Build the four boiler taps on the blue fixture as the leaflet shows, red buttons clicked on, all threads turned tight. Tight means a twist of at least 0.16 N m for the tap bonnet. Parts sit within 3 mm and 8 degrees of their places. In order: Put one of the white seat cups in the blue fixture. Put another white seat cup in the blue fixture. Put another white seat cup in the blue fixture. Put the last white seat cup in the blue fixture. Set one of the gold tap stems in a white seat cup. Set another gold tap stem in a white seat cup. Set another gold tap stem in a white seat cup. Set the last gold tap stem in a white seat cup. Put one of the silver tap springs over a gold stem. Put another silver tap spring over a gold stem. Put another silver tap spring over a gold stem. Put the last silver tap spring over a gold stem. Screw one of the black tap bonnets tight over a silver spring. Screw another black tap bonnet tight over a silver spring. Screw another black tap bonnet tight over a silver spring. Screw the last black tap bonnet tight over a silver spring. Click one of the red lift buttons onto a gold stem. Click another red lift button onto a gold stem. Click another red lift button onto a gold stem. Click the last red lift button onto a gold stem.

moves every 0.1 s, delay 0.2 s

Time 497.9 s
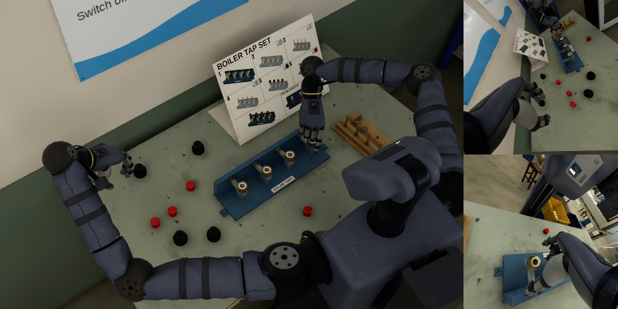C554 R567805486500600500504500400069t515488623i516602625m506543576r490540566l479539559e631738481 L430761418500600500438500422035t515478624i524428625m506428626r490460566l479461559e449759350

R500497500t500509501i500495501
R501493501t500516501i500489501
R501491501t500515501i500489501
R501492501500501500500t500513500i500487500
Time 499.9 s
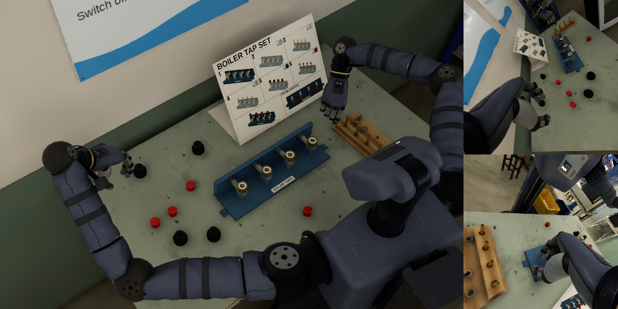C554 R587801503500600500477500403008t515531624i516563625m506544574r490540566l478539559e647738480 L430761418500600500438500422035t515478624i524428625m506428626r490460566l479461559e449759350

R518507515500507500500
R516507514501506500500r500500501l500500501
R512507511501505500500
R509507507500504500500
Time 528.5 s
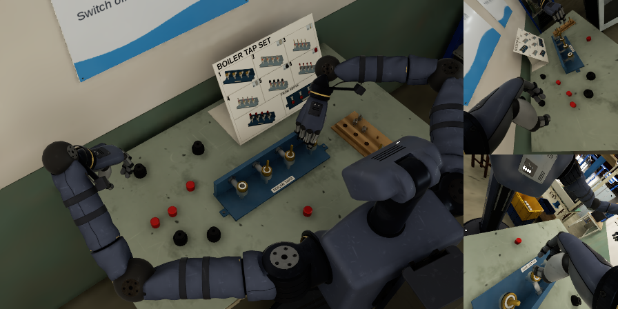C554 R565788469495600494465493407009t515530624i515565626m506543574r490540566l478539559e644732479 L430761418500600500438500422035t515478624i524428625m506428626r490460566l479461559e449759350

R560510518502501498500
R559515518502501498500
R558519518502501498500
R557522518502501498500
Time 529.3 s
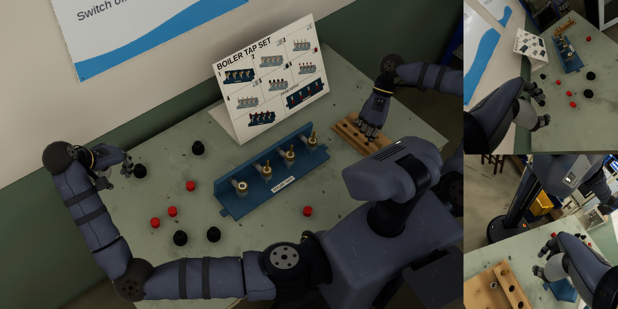C554 R614800483499600499460499408009t515530624i515565626m506543574r490540566l478540559e683740465 L430761418500600500438500422035t515478624i524428625m506428626r490460566l479461559e449759350

R513518505
R505514501
R501508500
hold
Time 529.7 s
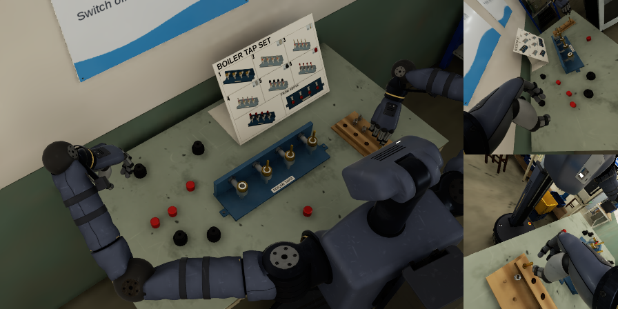C554 R624809486500600500460500408009t515530624i515565626m506543574r490540566l478540559e688745461 L430761418500600500438500422035t515478624i524428625m506428626r490460566l479461559e449759349

hold
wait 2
R500507500
R500515500
R501519500
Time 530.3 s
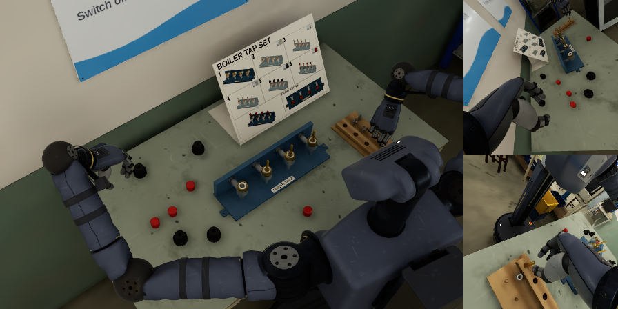C554 R624810486500600500460500408009t515530624i515565626m506543574r490540566l478539559e688745461 L430761418500600500438500422035t515478624i524428625m506428626r490460566l479461559e449759349

R500520501
R500518500
R500514500
R500508500
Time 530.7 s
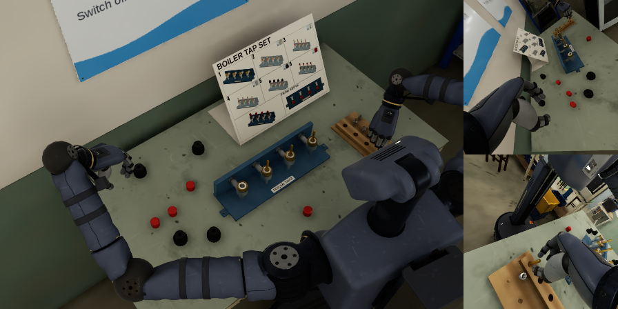C554 R624818486500600500460500408009t515530624i515565626m506543574r490540566l478540559e687747463 L430761418500600500438500422035t515478624i524428625m506428626r490460566l479461559e449759349

hold
hold
hold
Rt500505500i501494500
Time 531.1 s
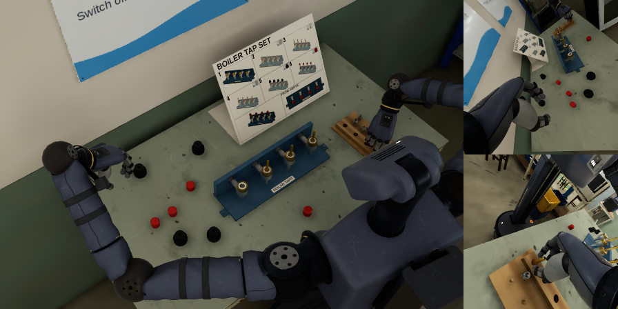C554 R624822486500600500460500408009t515530624i515565626m506543574r490540566l478540559e686748463 L430761418500600500438500422035t515478624i524428625m506428626r490460566l479461559e449759349

hold
Ri501494500
Rt500504500i500494500
Rt500504500i500494500
Rt500504500i501494500
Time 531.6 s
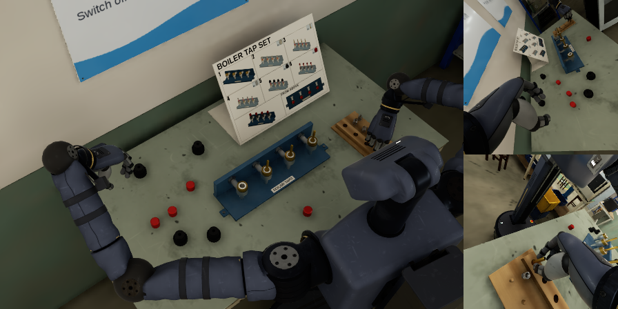C554 R624822486500600500460500408002t515534624i516559626m506543574r490540566l478539559e686748463 L430761418500600500438500422035t515478624i524428625m506428626r490460566l479461559e449759349

Rt500501500i501497499
Rt500505498i501493497m500500499r500500499
Rt501510496i502489495m501500497r500500497l501500498
Rt501512495i502488495
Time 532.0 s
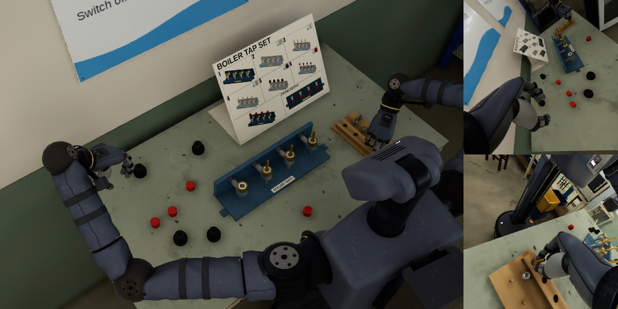C554 R624821486500600500460500408000t515535625i516555626m506543574r490540566l478540559e686748463 L430761417500600500438500422035t515478624i524428625m506428626r490460566l479461559e449758349

R501495500t501512496i502489496m500500497r500500497l501501497
R500487500m500500497r500500497
R499479499m500500497l500500498
R498474499m500500497r500500497l500500498e502491497
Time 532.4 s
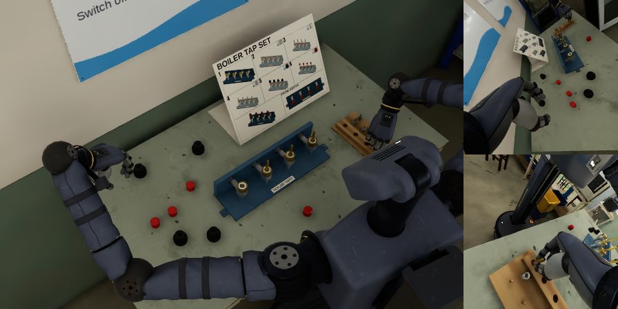C554 R624820486500600500460500408000t515537624i517555625m506544570r490540563l479540557e687748463 L430761418500600500438500422035t515478624i524428625m506428626r490460566l479461559e449759349

R490471496e498488500
R477468491500499500500t502510497m500500497r500501497l500501498
R463469486500498500500
R451472481500497500500m500500497r500501498l500501498
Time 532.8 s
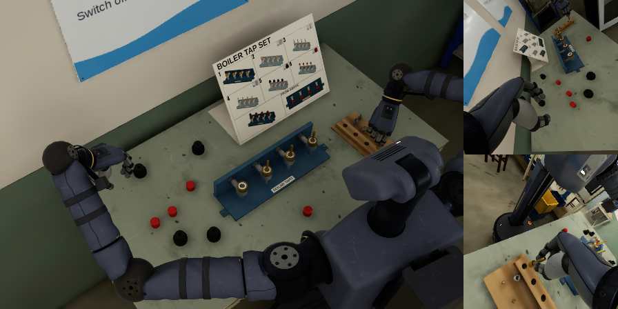C554 R621809485500600500460500408000t515537624i517555626m506544567r490540560l479540554e687745462 L430761418500600500438500422035t515478624i524428625m506428626r490460566l479461559e449759350

R444475479499496500500
R442476478499496500500m500501498r500501498l500501498e460480520
R442478478500496501500e457480518
R442480477500496501500e454482516
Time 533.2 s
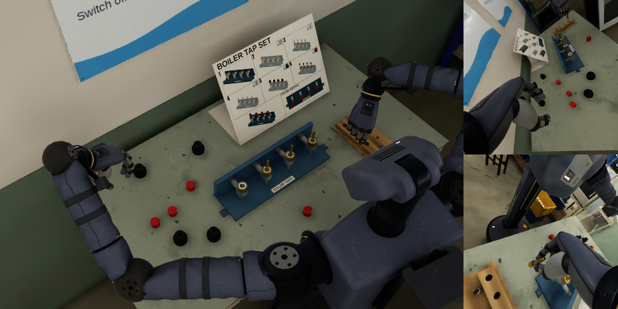C554 R600797477501600500465500407000t515537624i517555626m506544564r490541557l478541552e677738469 L430761418500600500438500422035t515478624i524428625m506428626r490460566l479461559e449759350

R441484477500497501500r499502499e450485514
R440487477500497501500e447486511
R440490477500496501500
R439493477500496500500
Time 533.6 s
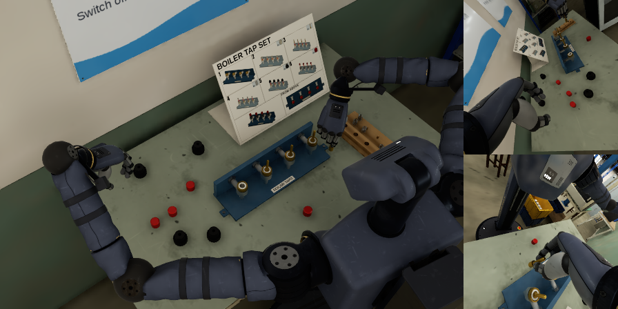C554 R575789468500600500470500405000t515537624i517555626m506545563r490543556l478542551e657730476 L430761418500600500438500422035t515478624i524428625m506428626r490460566l479461559e449759350

R439497476500496500500
R439501476500496501500
R439504477500496501500
R439507477500496501500
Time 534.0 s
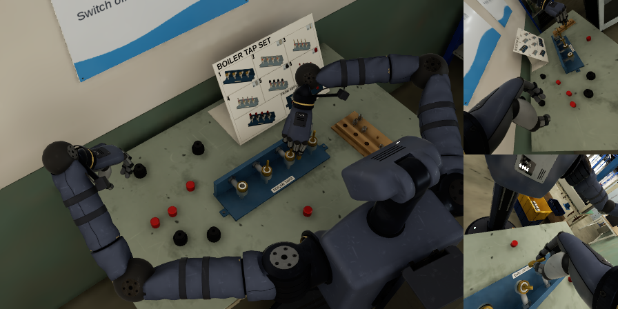C554 R546787457501600500476500403000t515537624i517555626m506545563r490543556l478542551e624727478 L430761418500600500438500422035t515478624i524428625m506428626r490460566l479461559e449759350

R441508478500497501500
R445510479500497501500
R454512482500497501500
R467514488e466517486
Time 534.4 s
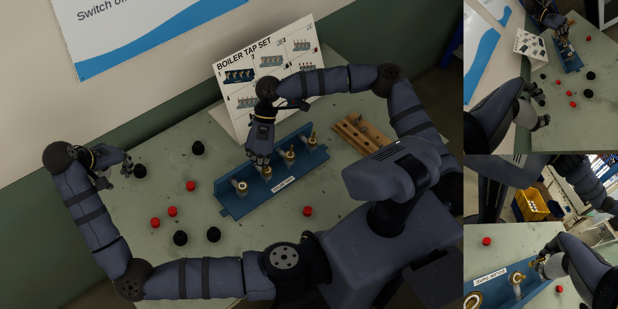C554 R523790448501600500481500402000t515537624i517555626m506545563r490543556l478542551e604730474 L430761418500600500438500422035t515478624i524428625m506428626r490460566l479461559e449759350

R480515494500499501500e480520493
R492514498e491518499
R498510500e497511501
R500505501501500501500e501506502
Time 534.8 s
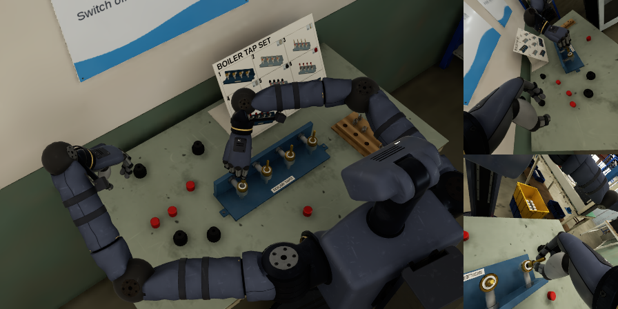C554 R510796443501600499484499401000t515537624i517555626m506545563r490543556l478542551e588738468 L429761417500600500438500422035t515478624i524428625m506428626r490460566l479461559e449759350

Rt502511497e501502501
hold
hold
hold
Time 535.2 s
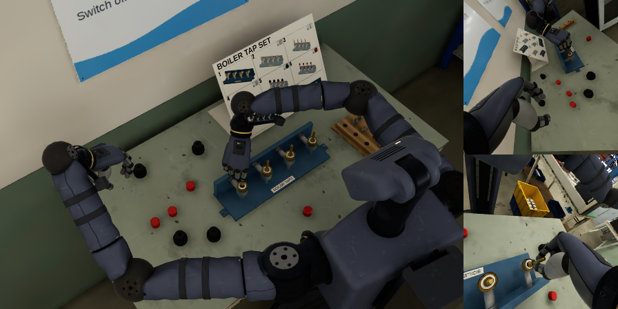C554 R510798443500600500484500401000t516537624i517555626m506545563r490543556l478542551e588741468 L430761417500600500438500422035t515478624i524428625m506428626r490460566l479461559e449759350

R500501499
R500503499e500505501
R501505499e501511503
R501506500e501512503
R501509500e501511502
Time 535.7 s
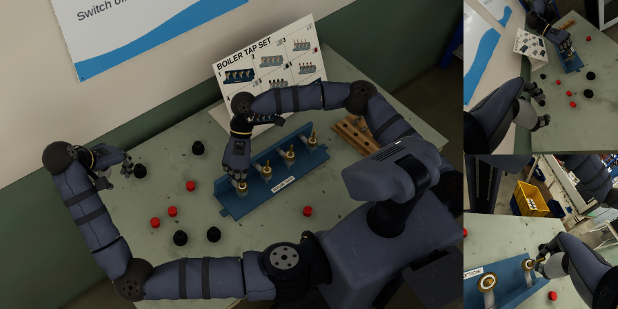C554 R510798443500600500484500401000t516537624i517555626m506545563r490543556l478542551e588742468 L430761418500600500438500422035t515478624i524428625m506428626r490460566l479461559e449759350

R500510500e500510501
R500509500e500509501
R500507500e500509501
R500505500
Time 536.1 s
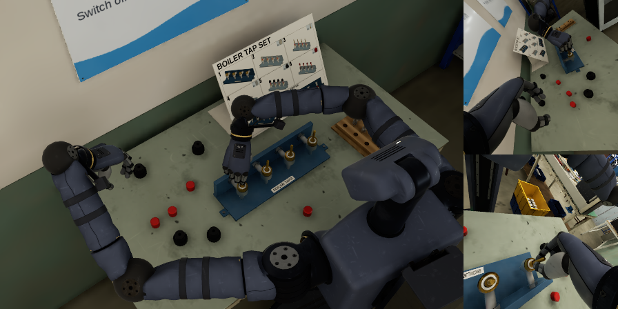C554 R510802443500600500484500401000t516537624i517555626m506545563r490543556l478542551e588746469 L430761418500600500438500422035t515478624i524428625m506428626r490460566l479461559e449759350

hold
hold
hold
Rt501505498i500494498
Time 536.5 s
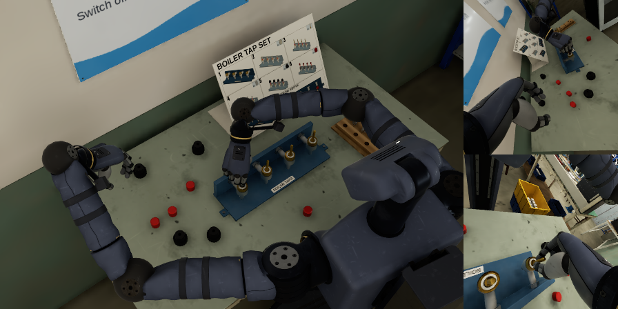C554 R510804443500600500484500401000t516537624i517555626m506545563r490543556l478542551e588749469 L430761418500600500438500422035t515478624i524428625m506428626r490460566l479461559e449759350

Rt500499500i500499500
Rt500498500i500502500
Rt500498500i500503500
Rt500497500i500504500
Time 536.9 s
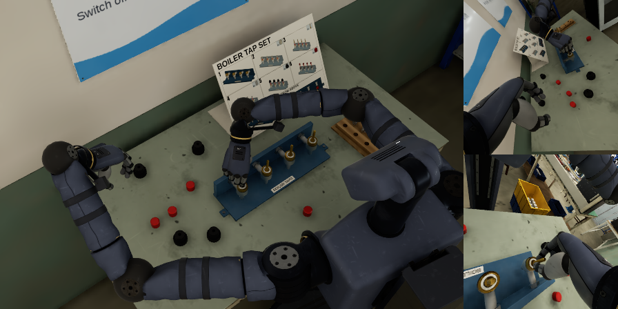C554 R510804443500600500484500401000t515536624i516556626m506545563r490543556l478542551e588749469 L430761418500600500438500422035t515478624i524428625m506428626r490460566l479461559e449759350

Rt500493500i499509500m500500502r500499502l500499501
Rt500493500i499509500m500499505r501496503l501498505
Rm500499504r500499505l500499503
Rm500499507r500499503l501498505
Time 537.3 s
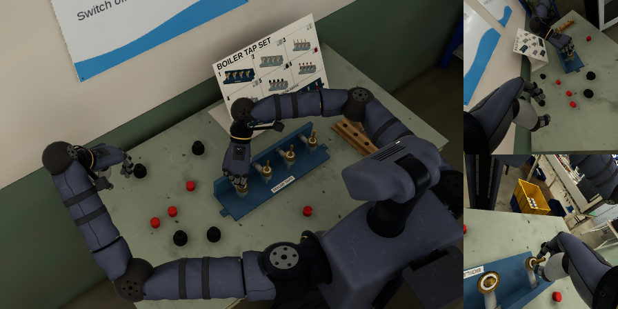C554 R510804443500600500484500401007t515531624i516562626m506545564r490543557l478542552e588749469 L430761418500600500438500422035t515478624i524428625m506428626r490460566l479461559e449759350

Rm500501504r500501505l500499504
Rm500501504r500499505
Rm500500502r500499505l501499502
R501494500m500499503r500500502l501500501
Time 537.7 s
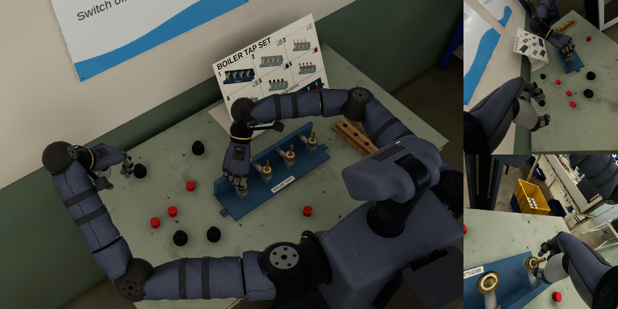C554 R510804443500600500484500401013t515527624i516567626m507544571r490541562l478539557e588749469 L430761418500600500438500422035t515478624i524428625m506428626r490460566l479461559e449759350

R501484500m500500502r500500501l501500501e502499501
R505474503500496500500m500500502l500500501e502498501
R510468507500491500500
R519468515500483500500
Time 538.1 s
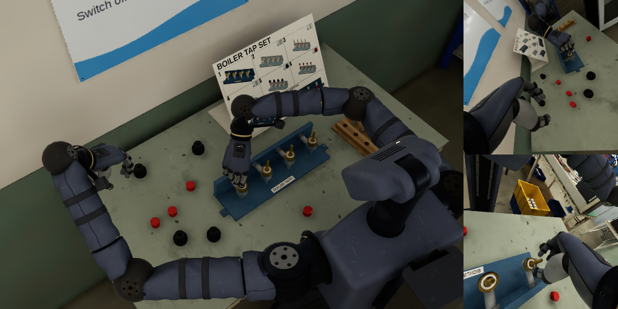C554 R510800443500600500485500401013t515527624i515567626m507544574r490540565l479539559e588748470 L430761418500600500438500422035t515478624i524428625m506428626r490460566l479461559e449759350

R530475524500473500500
R539485531500465499500e506490502
R544493536500459499500e507489502
R547498537500457499500e511483503
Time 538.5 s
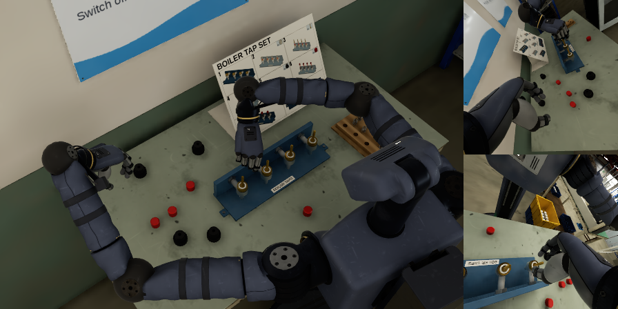C554 R520788451499600500515500401013t515527624i515567626m507544575r490540566l479539560e590744470 L430761417500600500438500422035t515478624i524428625m506428626r490460566l479461559e449759350

R547500537500456499500e515473502
R548500538500456499500e519468502
R548502538500457499500e523470503
R548505538500457499500e527470502
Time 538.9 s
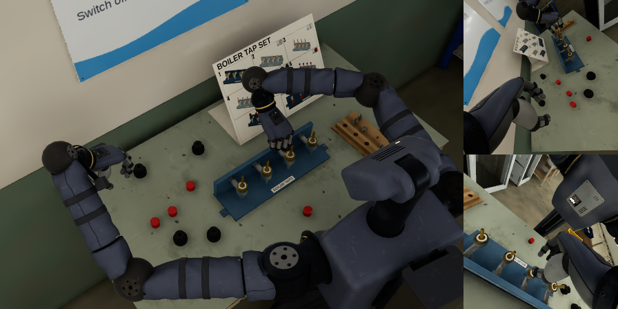C554 R540787466499600500570501429013t515527624i515567626m507544575r490540566l479539560e595737472 L430761418500600500438500422035t515478624i524428625m506428626r490460566l479461559e449759350

R548508538501456499500e531470501
R548511538501456499500e537476503
R548513538500456499500e542479503
R549516538500456499500e548486504
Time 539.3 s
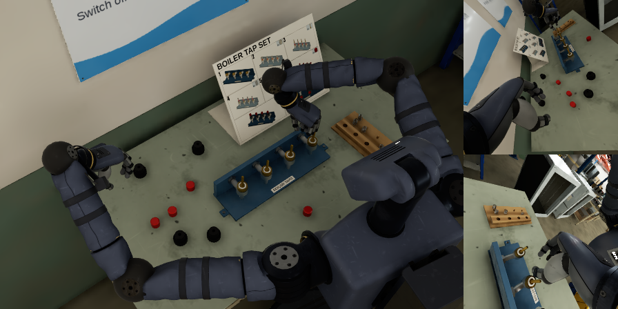C554 R560789482499600500599501485013t515527624i515567626m507544575r490540566l479539560e607724473 L430761418500600500438500422035t515478624i524428625m506428626r490460566l479461559e449759350

R549518538501456499500
R548521538501456500500
R548524538500456500500e570514504
R548526537500456500500e578531502
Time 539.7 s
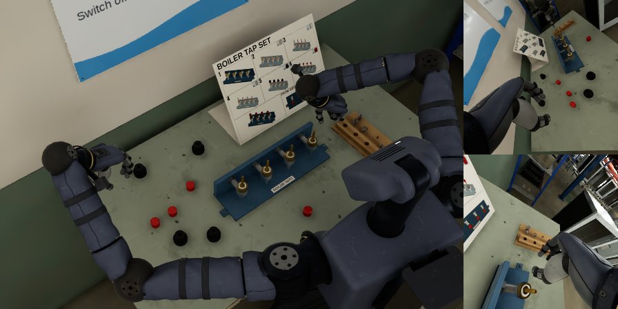C554 R580796498500600500588500547013t515527624i515567626m507544575r490540566l479539560e627719475 L430761417500600500438500422035t515478624i524428625m506428626r490460566l479461559e449759350

R548527537500456500500e585544495
R547527536501457500500e584547484
R546528535501459501500e573542475
R539527529501465500500e557537474
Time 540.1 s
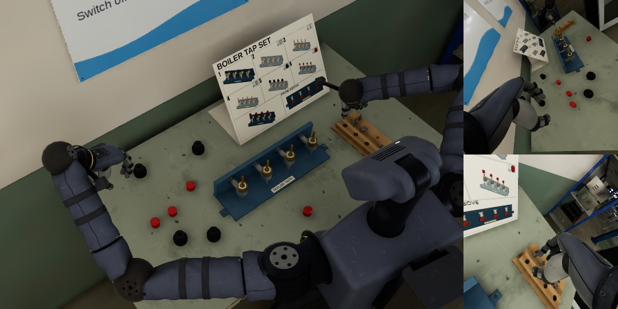C554 R600807514500600499543501590013t515527624i515567626m507544575r490540566l479539560e660730475 L430761418500600500438500422035t515478624i524428625m506428626r490460566l479461559e449759350

R529525521502474500500e536525480
R518523513502484500500
R508519506501492501500
R503513502500497501500
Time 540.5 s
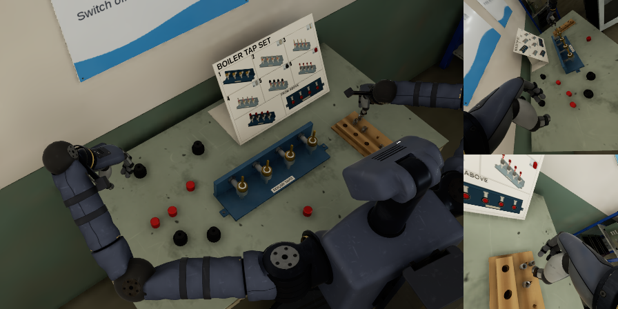C554 R615817525501600500500500600013t515527624i515567626m507544575r490540566l479539560e683744465 L430761418500600500438500422035t515478624i524428625m506428626r490460566l479461559e449759350

hold
R500502500
hold
R500500500
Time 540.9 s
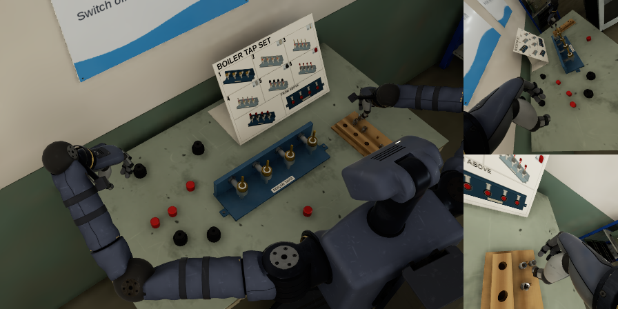C554 R616822526500600500495500600013t515527624i515567626m507544575r490540566l479539560e685747464 L430761418500600500438500422035t515478624i524428625m506428626r490460566l479461559e449759349

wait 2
R500506500
R500512500
R499515500
R499513500
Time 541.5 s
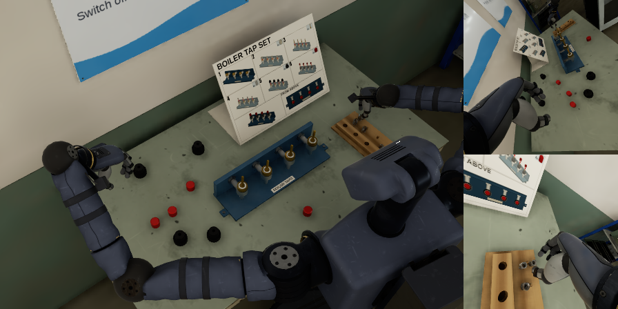C554 R616823526500600500495500600013t515527624i515567626m507544575r490540566l479539560e685747464 L430761417500600500438500422035t515478624i524428625m506428626r490460566l479461559e449759350

R500507500
hold
hold
Rt500504500i500495500
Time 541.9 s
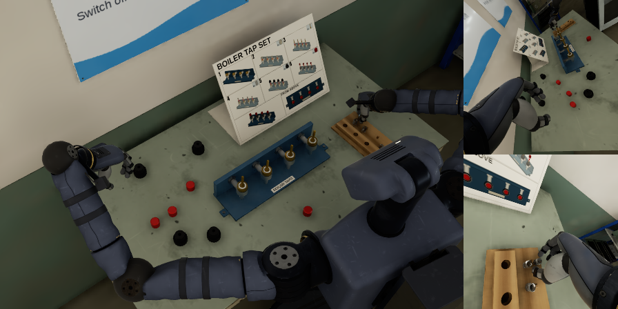C554 R616828526500600500495500600013t515527624i515567626m507544575r490540566l479539560e683749466 L430761418500600500438500422035t515478624i524428625m506428626r490460566l479461559e449759350

Ri500494500
Rt500504500i500494500
Rt500504500i501493500
Rt500504500i501494500
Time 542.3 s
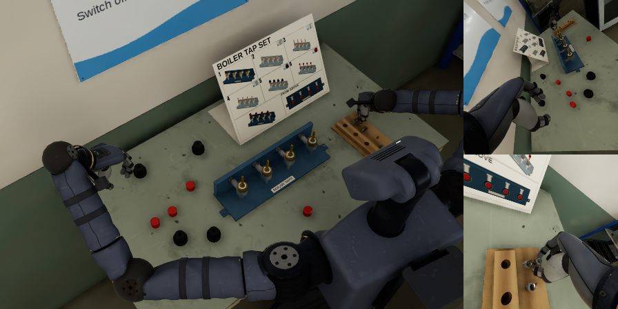C554 R616828526500600500495500600008t515530624i516562626m507544575r490540566l479539560e683749466 L430761418500600500438500422035t515478624i524428625m506428626r490460566l479461559e449759350

Ri501493500
Rt500503499i500495498m500500499
Rt500507498i501492497m500500497r500500498l500501498
R500499500t501511496i502490495r500500497l501500497
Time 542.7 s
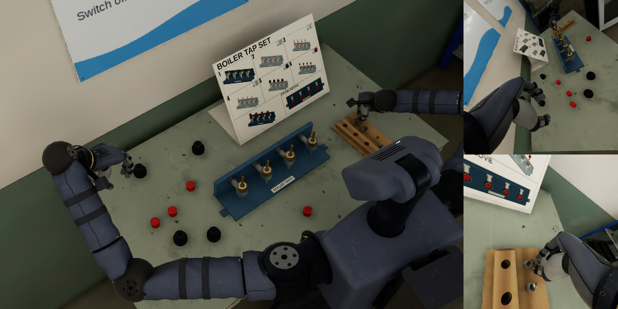C554 R616828526500600500495500600004t515532625i516558627m507544575r490540566l479539560e683749466 L430761418500600500438500422035t515478624i524428625m506428626r490460566l479461559e449759350

R500492500m500500497l501501497
R500483500t501512497i501490497m500500497r500500497l501501497
R498476498500499500500t501509498i501491498m500500497r500500497
R494472495500498500500t500506499i500494499m500500497l500500498
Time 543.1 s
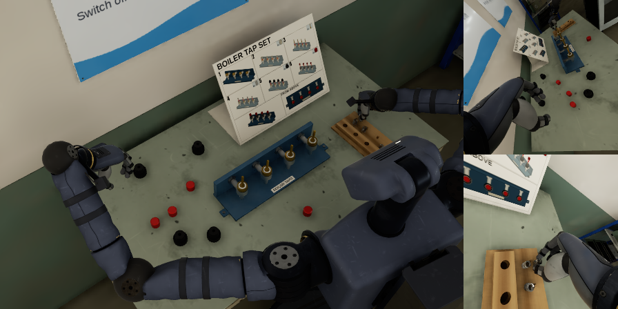C554 R616826526500600500495500600003t515533624i517557625m507544571r490540563l479540557e684748465 L430761418500600500438500422035t515478624i524428625m506428626r490460566l479461559e449759350

R484469486500495499500t501504499m500500497r500501498l500500498
R473466477500491500500
R463467470500488500500t501505499e491484504
R457471465500487500500t500507498i501493497e485482508
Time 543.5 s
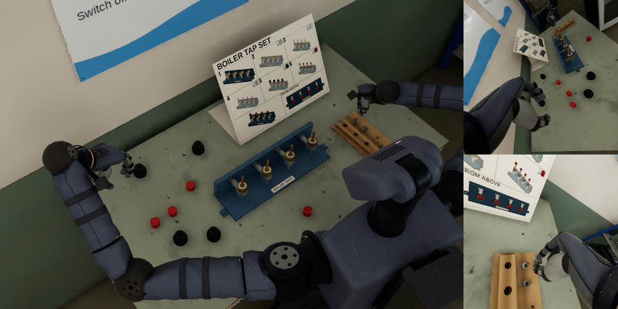C554 R611813522500600500490500599003t515533624i516558626m507544568r490541560l479540554e685745464 L430761418500600500438500422035t515478624i524428625m506428626r490460566l479461559e449759350

R455473463500487500500t500506498i501494498e481482510
R455474463499486500500t500508498i501494498
R456473463499486500500i501492498m500500499r499501499
R456474463499486500500t501509498i502491497m500501498r499501498l500501499
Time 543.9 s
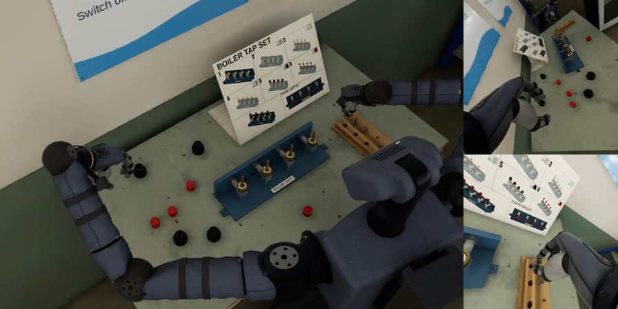C554 R593801507500600501471499596004t515532624i516557626m507544567r490541560l479540554e680738467 L430761418500600500438500422035t515478624i524428625m506428626r490460566l479461559e449759350

R459477465500487500500t501510497i502490496
R464482469500489500500t501511497i502489496m500501498r500501498l500501498e472481507
R473491477499492500500t501508498i501493498m500500498r500501498
R481498485499494500500t501505499i500495499m500499500r500501500l501500500
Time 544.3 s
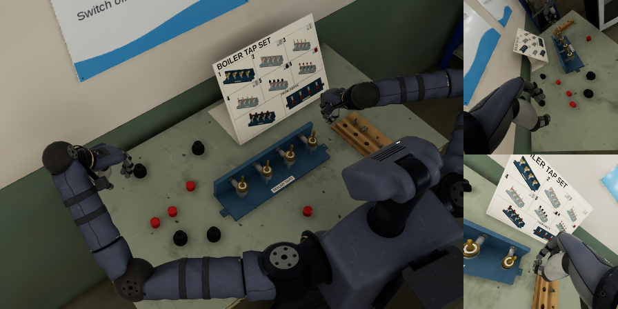C554 R575790492500600501453500588003t515533624i516557626m507545565r490542558l478541553e669731471 L430761418500600500438500422035t515478624i524428625m506428626r490460566l479461559e449759350

R489506492500496501500m500499502r500500501l501499501
R495510496500498501500r500499502l501499502
R499508498m500500502r500499502l500499502
hold
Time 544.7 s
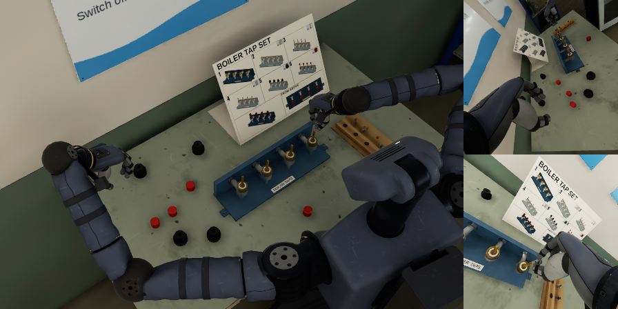C554 R568791487500600500446500584004t515532624i516558626m507544565r490542558l479541552e661728473 L430761418500600500438500422035t515478624i524428625m506428626r490460566l479461559e449759350

hold
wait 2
R500502500
R499504500
R499506500
